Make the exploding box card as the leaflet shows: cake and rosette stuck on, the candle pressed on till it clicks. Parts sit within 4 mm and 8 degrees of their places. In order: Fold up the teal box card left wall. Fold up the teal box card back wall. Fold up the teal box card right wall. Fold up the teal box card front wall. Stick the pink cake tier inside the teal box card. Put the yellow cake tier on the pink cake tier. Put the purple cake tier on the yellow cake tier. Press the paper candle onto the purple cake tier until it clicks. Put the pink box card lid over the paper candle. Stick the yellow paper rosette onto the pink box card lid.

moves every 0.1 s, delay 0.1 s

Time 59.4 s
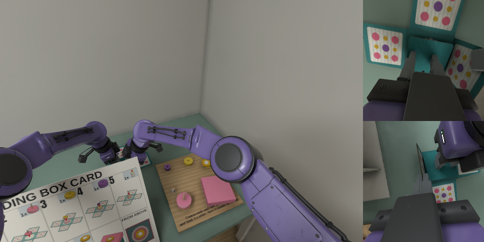C537 R443644359451587496455479587001e530571308 L428657372518598510545500411035e417564292

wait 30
L500498500
L498489499
L495478498499500501500
L494469498499500502500
L495465498499500502500
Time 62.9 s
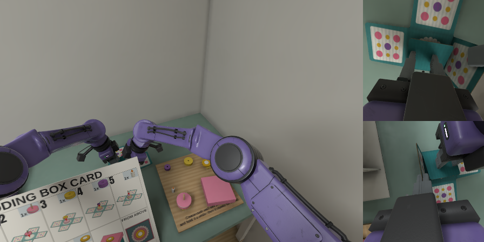C537 R443644359451587496455479587001e530571308 L427653371518598510545500411035e416561291

L497464498
L498466499499500502500
L497479498498500503500
L495493497497500505500
L489504494496500507500
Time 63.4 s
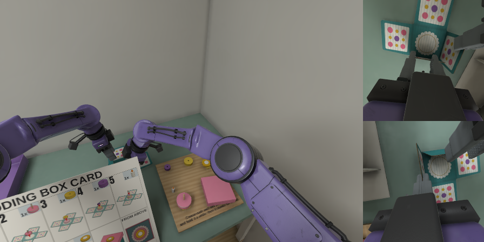C537 R443644359451587496455479587001e530571308 L425638371514599508545501411035e417552288

L483508491495500509500
L478510489495500509500
L477511489495500509500
L484512492
L493510497
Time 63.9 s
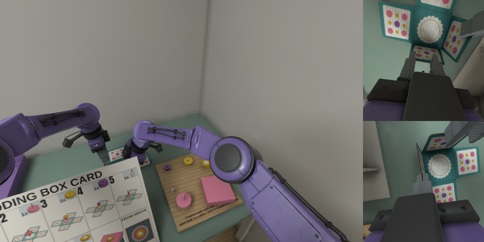C537 R443644359451587496456479587001e530571309 L417638367501600501545501411035e418552289

R500501501500500500500 L501502500500500498500
L505493502502500496500
L506486503502500495500
L505482503503500496500
L504487502502500497500
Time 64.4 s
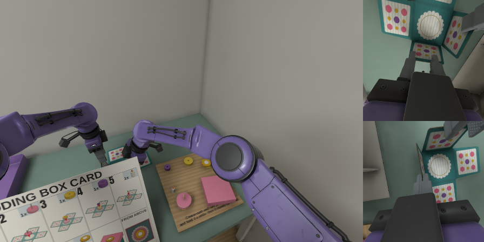C537 R443644358451587496456479587001e530570308 L417635366504600502545500411035e417549287

L502494501
hold
hold
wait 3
L499501500
hold
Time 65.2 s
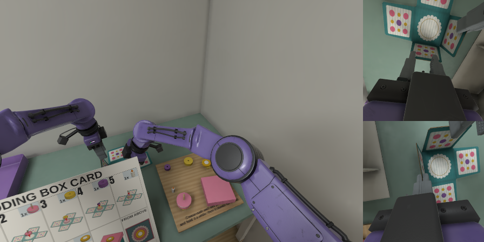C537 R443644359451587496456479587001e530570308 L418633367506600504546501411035e417548286

hold
hold
R500500500500500499533
hold
hold
R500500500500500500500
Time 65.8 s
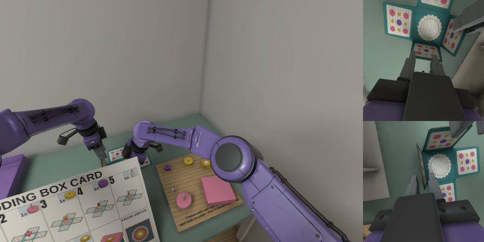C537 R443644359452587496455479587034e530571308 L418633367506600504546500411035e416548286

hold
hold
R501498500
R507488501
R513477501
R516471501
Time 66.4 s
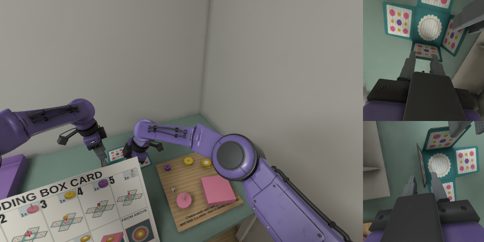C537 R445640359452587496456479587034e533567309 L418633367506600504546500411035e417548286

R515472500 L500499499500502500500
R510474500 L498499500501510500500
R505474499 L496499501503520500500
R504471496 L495499502504527500500
R507469492 L494499502504531500500
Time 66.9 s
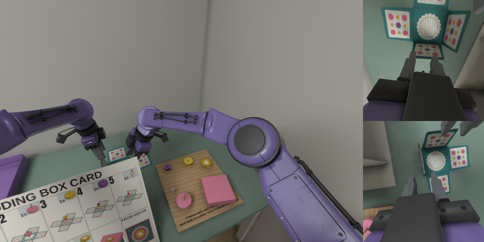C537 R449628358452587496456479587034e538557308 L417633367507600505526503403035e414549285

R509473491 L494498502504532500500
R509481491 L494498502504532499500
R505490494 L494498502504531499500
R502496497 L493500502504531498500
L494500502504531497500
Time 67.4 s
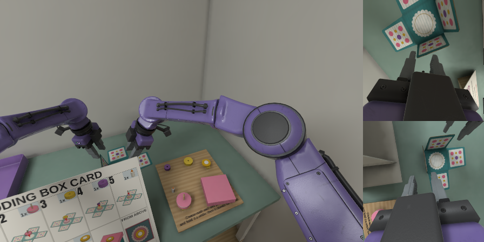C537 R452619356451587496456479587034e542550307 L414632368511599506480508402035e409551285

L494499502504532497500
L494499501504532497500
L495498501503532497500
L494499501503531497500
L495499501502531497500
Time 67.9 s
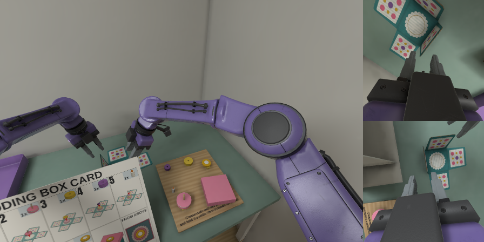C537 R452619355452587496455479587034e543550307 L411632369519598504432516429035e405558285

L495499500502529497500
L496499500501525497500
L497499500501516498500
L499500500
hold
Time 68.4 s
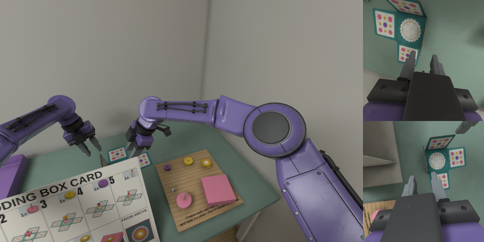C537 R452620355452587496455479587034e543550307 L409631369523597499413520456035e406564287

hold
L503512501500500500500
L506524501
L508532501
L507528501500501500500
L505518500
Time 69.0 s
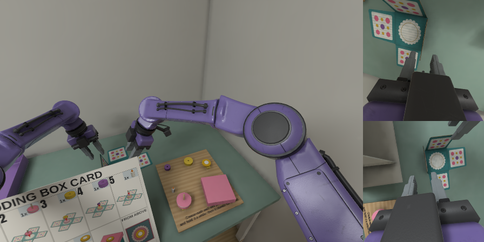C537 R452620355452587496455479587034e543550307 L411638369524597499413521456035e406567288

hold
L501501500
hold
hold
L500500500500500500466
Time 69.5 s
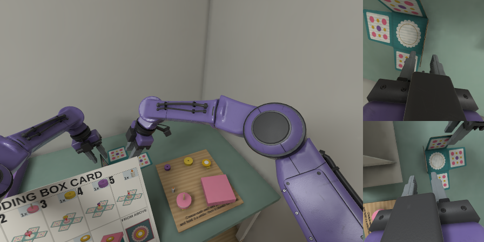C537 R452620355452587496455479587034e543550307 L412643369524597498412521457035e407570289

hold
hold
hold
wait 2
L500499499500498500500
L501499495500490500500
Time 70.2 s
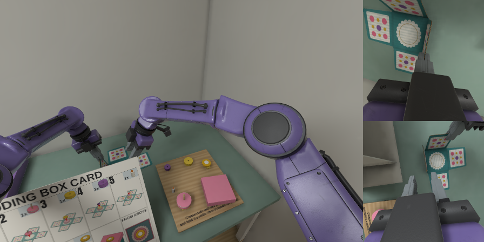C537 R452620355452587496455479587034e543550307 L412643369524597498412521457000e407570289

L503500490500481500500
L506500486500474500500e478475481
L508500484500472500500e481473480
L511500484500471499500
L513500485500471499500
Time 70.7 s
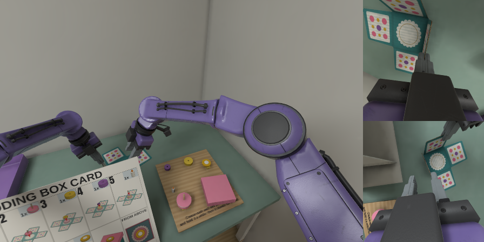C537 R452619355452587496455479587034e543550307 L414643365523597506429521433000e400561283

L514500486500470500500
L516499487500471500500
L518499488500471500500
L520500489500471500500
L521500491500471500500
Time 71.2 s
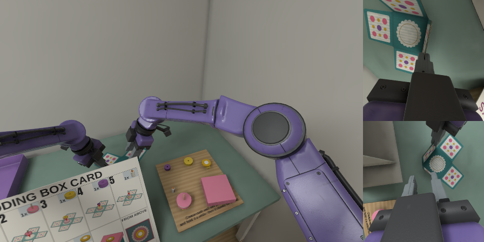C537 R452620355452587496455479587034e543550307 L421643359518597516468521408000e401548278

L522500492499471500500
L523500494499470500500
L523500495500471500500
L523500497500472500500
L521500499500476500500
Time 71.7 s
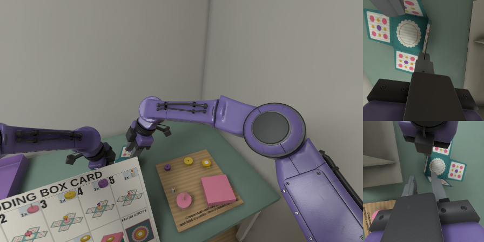C537 R452620355452587496455479587034e543550307 L432643355508597523518521404000e419536279

L515500500500484500500
hold
hold
hold
hold
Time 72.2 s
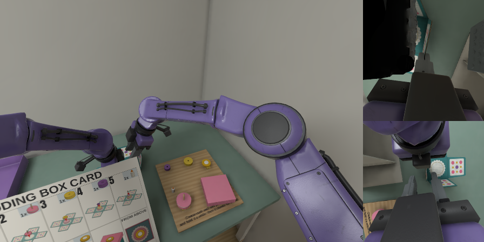C537 R452620355452587496455479587034e543550307 L437643355504597524536521409000e425534280

L500500500500500500534
hold
hold
hold
hold
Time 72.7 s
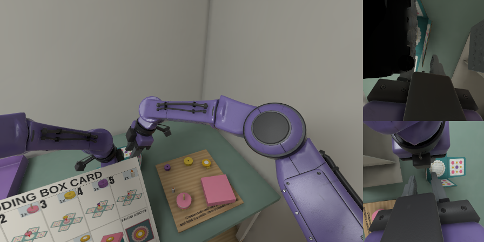C537 R452620355452587496455479587034e543550307 L437643355504597524536521409035e425534280

hold
L500497499
L500486496
L500475494
L499468492
R501502500 L498471492499500500500
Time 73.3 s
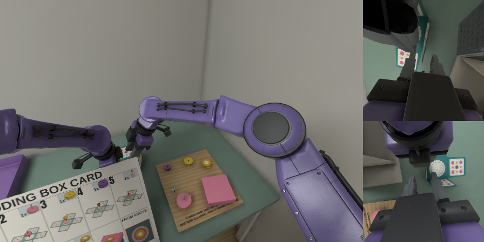C537 R452620355452587496455479587034e543550307 L437636353504597524536522409035e425529275

R503515505500503500500 L490487493497498500500
R505529510500506500500 L481505495494496501500
R506537512500508500500 L469521495491494501500
R506534511500507499500 L460529493489493501500
R505522507501505499500 L455531491488492501500
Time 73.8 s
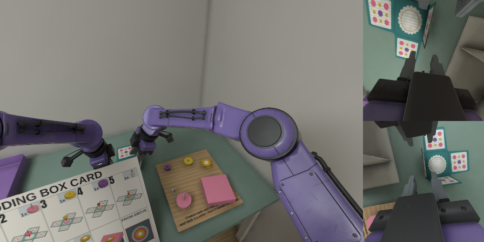C537 R454630358451587499462479590034e542553308 L429636350502599516540514410035e422530275

R502509503 L457530490488492501500
L467525492490493501500
L478520495493495501500
L489511498
L496505499499499500500
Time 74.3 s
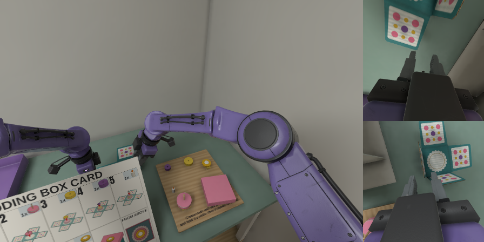C537 R455634360452588502464479591034e542555309 L413649347500600501550501413035e416540281

hold
hold
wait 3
L501499500
hold
L501499500
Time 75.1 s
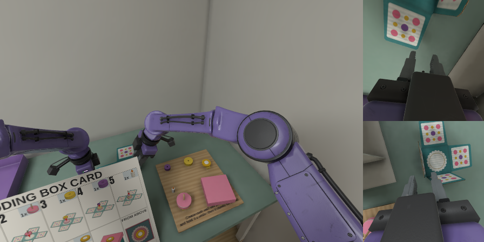C537 R455634360452588502464479591034e542555309 L413649347500600500550500413035e415541282

hold
hold
R494512501
R489523502500499500500
R486529502
R487525502
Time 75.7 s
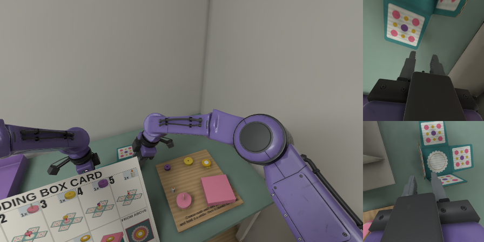C537 R453637360452588501464479591034e539559310 L413649347500600501550500413035e415541282

R491516501
R496506500500500501500
hold
hold
hold
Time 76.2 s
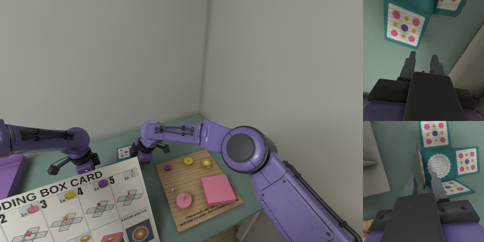C537 R449644361452588501464479591034e536565310 L413649347500600500550500413035e415541282

R500500500500500500466
hold
hold
hold
hold
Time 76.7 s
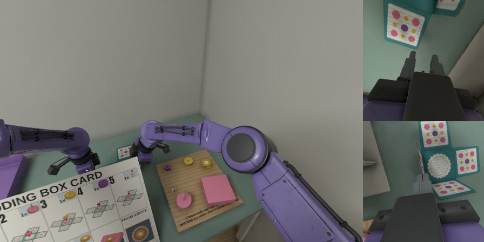C537 R450644361452588501464479591001e536565310 L413649347500600500550500413035e415541282

hold
R503500499500499500500
R513500494500496500500
R525500488500492500500
R533500484500489500500
R532500485500489500500
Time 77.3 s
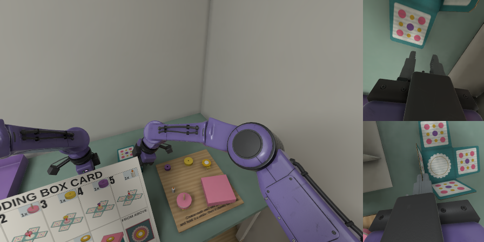C537 R454644359452587499459479589001e540563311 L413649347500600500550500413035e415541282

R521500490
hold
R501500498
hold
hold
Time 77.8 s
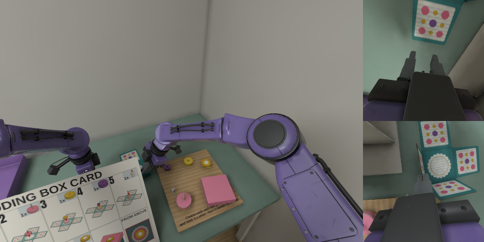C537 R462644355452587494451479585001e548559312 L413649347500600500550500413035e415541282

L501510501
L501520501500499500500
L501527501
L501526501500499500500
L502520501
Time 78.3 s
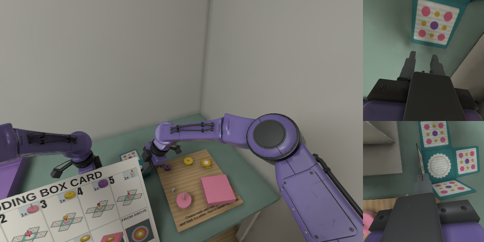C537 R462644355452587494451479585001e548559312 L413655347500600500551500414035e415545284

L503513502
L504506502
L504501502
L504501502
L503500502
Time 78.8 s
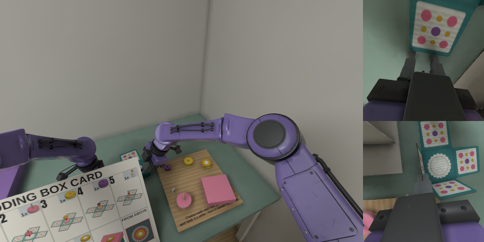C537 R462644355452588494451479585001e548559312 L414660348500600500551500414035e416549287

L504498502
L504495502
L505491502
L505488503
L507484504
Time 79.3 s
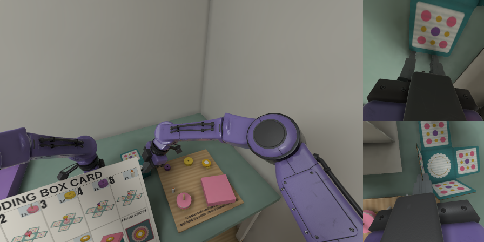C537 R463644355453588494451479585001e548559312 L415659349499600500551500414034e417548286

L508481505
L511479505
L513478507
L515478508
L516479509
